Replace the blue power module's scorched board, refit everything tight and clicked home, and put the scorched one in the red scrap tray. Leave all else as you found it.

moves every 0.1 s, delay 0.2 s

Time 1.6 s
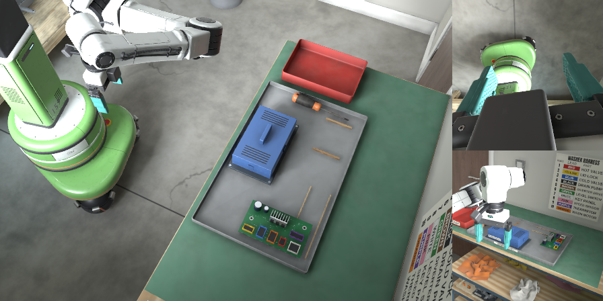C560 R417734430500600500476500403094e482712465

hold
R500498500
R500493500e500493500
R500486500e500486500
R499481500e500480500
R500476500e500477500
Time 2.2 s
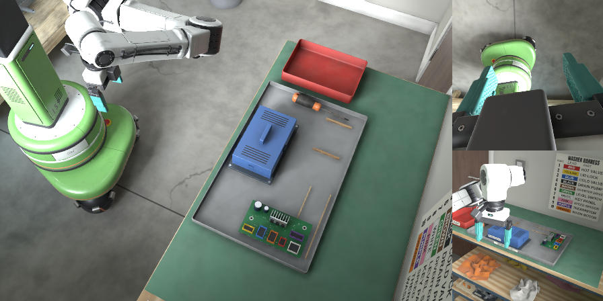C560 R417732430500600500476500403094e482711465

R500471500e499473499
R500472500e499474499
R499476500e500476500
R500478500e500478500
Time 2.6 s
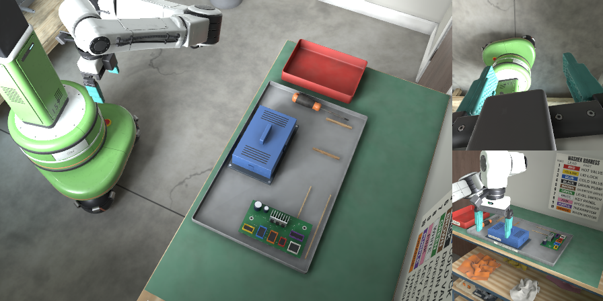C560 R417721430500600500476500403094e482702465

R500478500e500479500
R500480500e500480500
R500479500e500479500
R500478500e500477500
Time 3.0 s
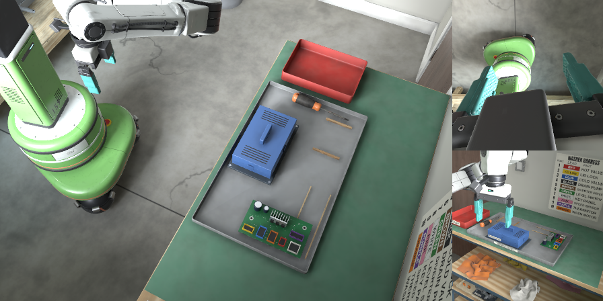C560 R417712430500600500476500403094e482692465

R500476501e500476500
R499476501e500476500
R499477500e500477500
R500480500e500480500
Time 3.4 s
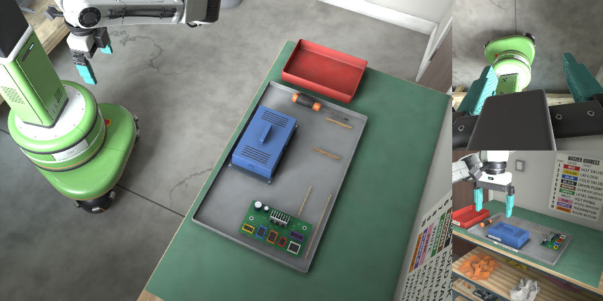C560 R417702430500600500476500403094e482682465

R500486500e501485501
R500493500e501491501
Re499498499
hold
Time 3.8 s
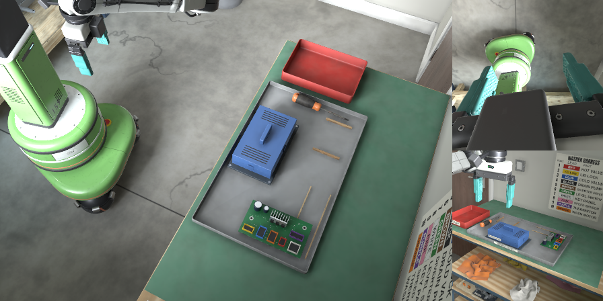C560 R417695430500600500476500403094e482674465

hold
hold
hold
B501500500
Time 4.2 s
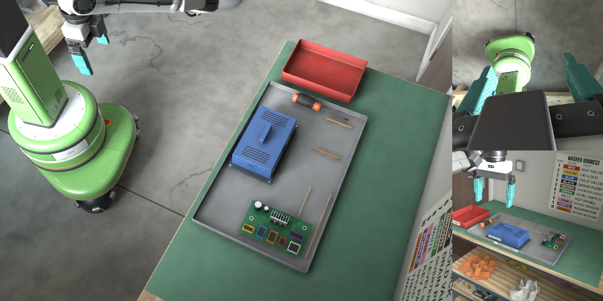C560 R417695430500600500476500403094e482674465

B504497500
B509493500
B515489500
B521486500
B525482500
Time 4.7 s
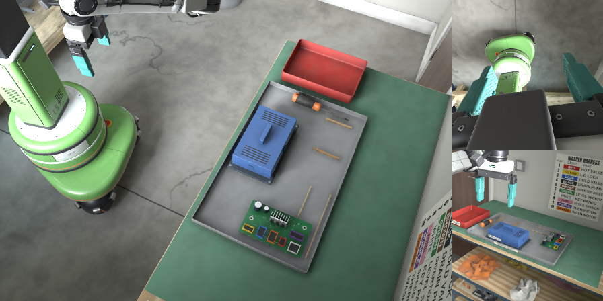C560 R419695428500600500476500403094e484674463

B529479500
B533477500
B536475500
B537474500
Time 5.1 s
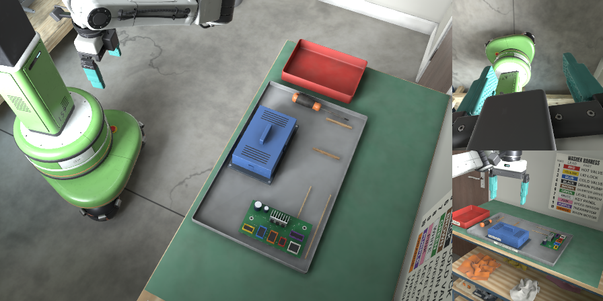C560 R427695418500600500476500403094e492674453

B537473500
B537474500
B535475500
B533477500
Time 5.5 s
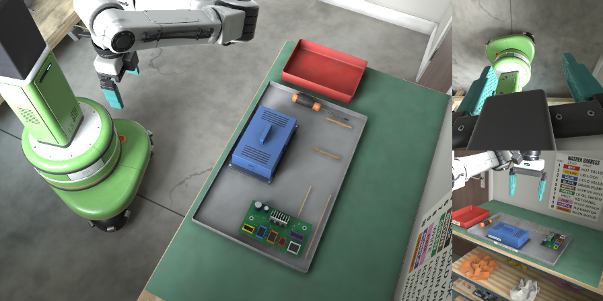C560 R440695404500600500476500403094e505674438

B529479500
B525482500
B520486500
B514490500
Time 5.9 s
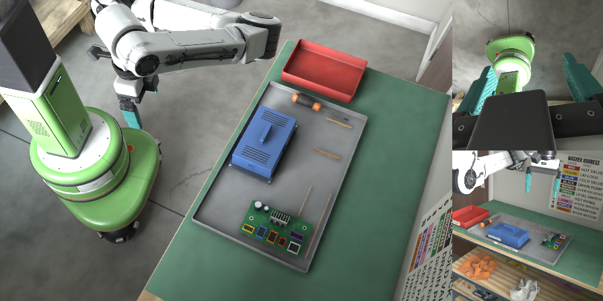C560 R452695390500600500476500403094e517674425

B508494500
hold
hold
hold
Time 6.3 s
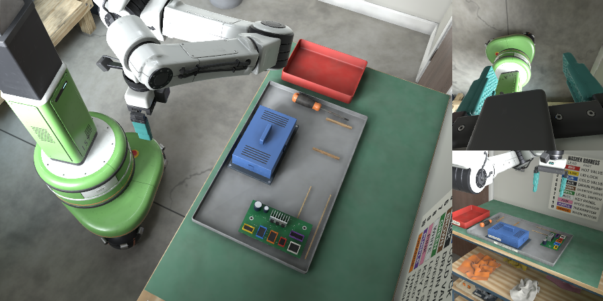C560 R457695384500600500476500403094e522674419

hold
R515515509500511500460e512504528
R529530518500522500460e520507554
R537537524500526500460e520506569
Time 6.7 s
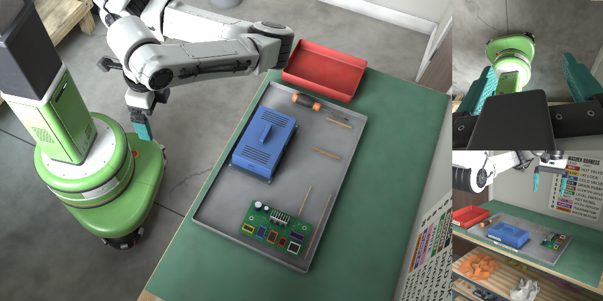C560 R458695384500600500474500403094e522674419

R536537523500527500500e513504569
R536537523500527500500e508501570
R536537523500526500500e503498569
R536536523500526500500e497496564
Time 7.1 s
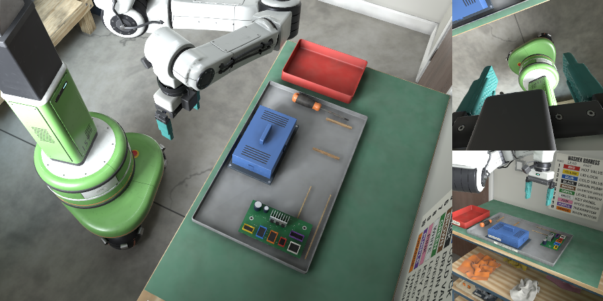C560 R473711394500600500440500420094e529676444

R537536523500527500460e494507559
R537536522500527500462
R536537522500527500500
R536537522500527499500
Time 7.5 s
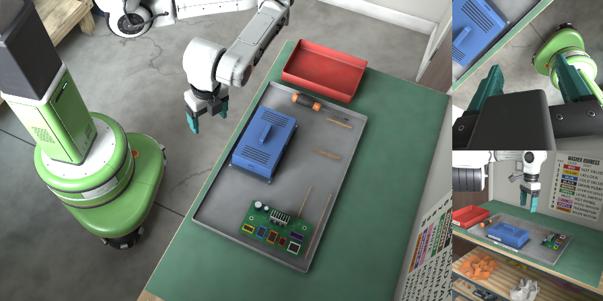C560 R488727403500600500414500448070e529677472

R536536523500527499500
R536536523500527499500e483517537
R536537522500527500500e484512533
R536537522500527500500
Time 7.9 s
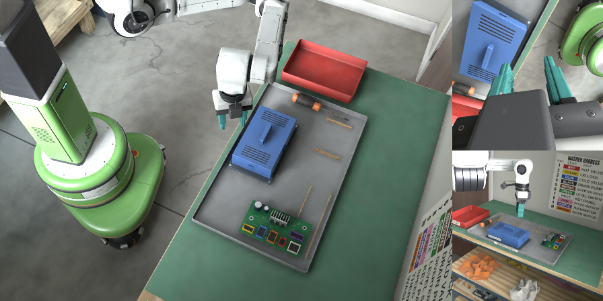C560 R503743413500600500401500485045e523689491

R536537522500527499500
R535536522500527499500e484518521
R532535521500525500500
R522530514500517500500
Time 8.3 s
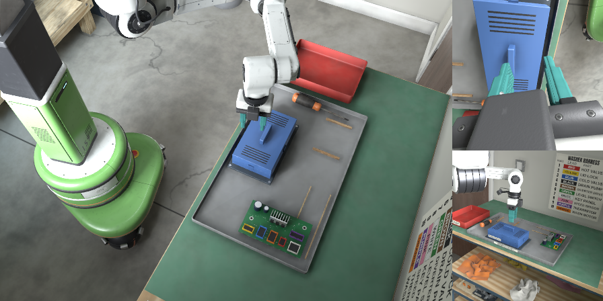C560 R519759422500600500403500524045e516695503

R512523507500508499500
R504513502500503499500
hold
hold
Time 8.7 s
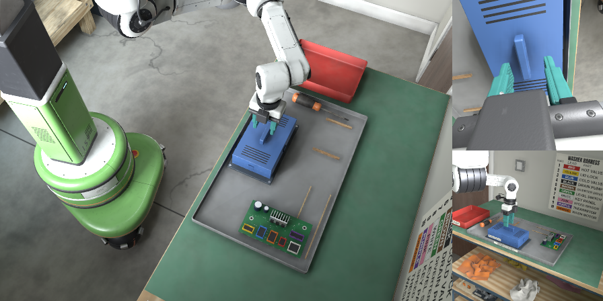C560 R527770427500600500410500543045e512701508

hold
hold
hold
R500499500
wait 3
R502504497
R503510495500501500500
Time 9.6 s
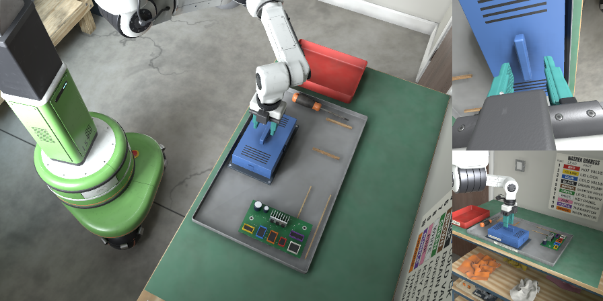C560 R527771427500600500410500544045e512701508

R502514496
R501514498
R500513499
R499512500
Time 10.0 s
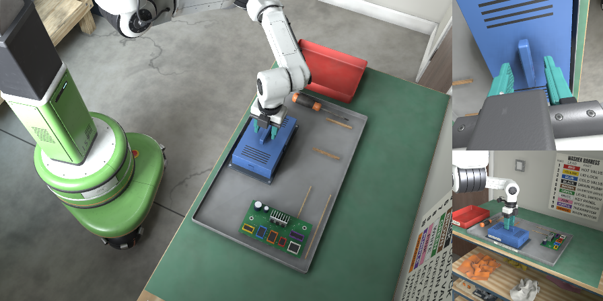C560 R528775426500600500410500544045e513703506

R499508500
R500503500
hold
R500499500500500500460
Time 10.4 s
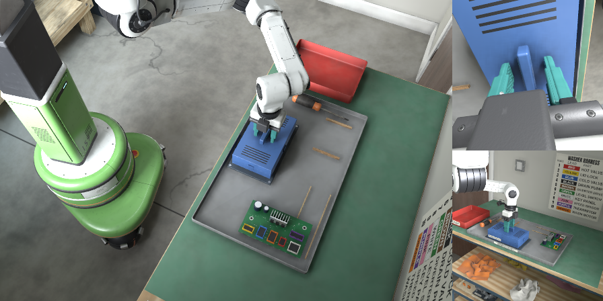C560 R528779426500600500410500544045e512706506

R500499500500500500460
R500500500500500500460
hold
R500500500500500500460
R500499500500500500465
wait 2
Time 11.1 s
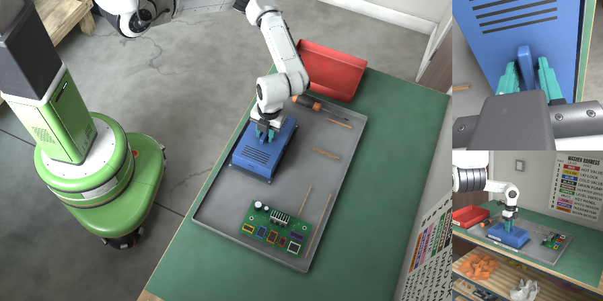C560 R528779426500600500410500545026e512706505

hold
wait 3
R500496500
R500490500
R499475498
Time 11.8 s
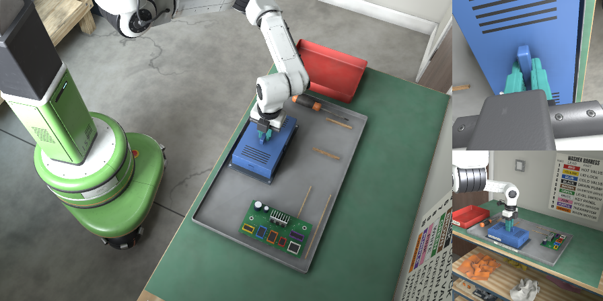C560 R528779426500600500410500545014e512706506

R498466495500499500500e507481498
R494472485500494500500e511485489
R490483474500487500500
R486493461500482500500
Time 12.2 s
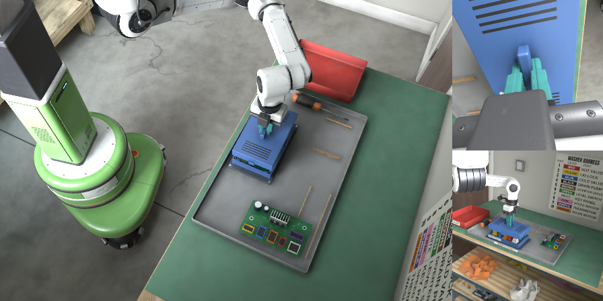C560 R528769424500600500410500543014e513702506

R483498453500479500500
R480499448500477500500
R480499447500477500500e515511448
R481500448500477500500e512509447
